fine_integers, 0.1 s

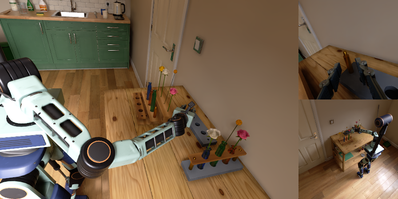R 746 119 919, 60 74 -31, 78 -63 0, 40. Base. Camera 319 -539 1491, 22 78 -58, 97 -21 9
74570,11925,91918,-19885,-9430,-14400,4026,0,0,0

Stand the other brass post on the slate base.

72649,9725,92918,-20102,-9499,-14159,3726,-2,-17,0
